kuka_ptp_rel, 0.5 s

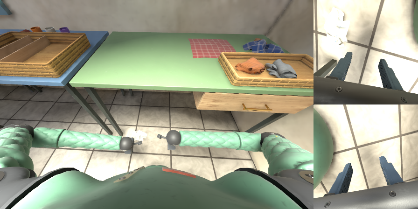R joints 33 44 -88 131 24 -88 0, 384 -98 343, 17 0 -98, 98 -5 17, 56. L joints 43 52 -106 123 21 -67 -1, 381 203 244, 17 0 -99, -98 5 -17, 55. Torso joints 393. Base. Head 0 52. Camera 132 1 1145, 61 0 -79, 0 -100 0

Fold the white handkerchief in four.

R: PTP_REL {A1 0.08, A2 -0.03, A3 0.00, A4 0.22, A5 0.06, A6 -0.23, A7 0.11}
L: PTP_REL {A1 0.10, A2 -0.02, A3 0.03, A4 0.15, A5 0.10, A6 -0.17, A7 0.01}
SET_torso({t1 -20.2})
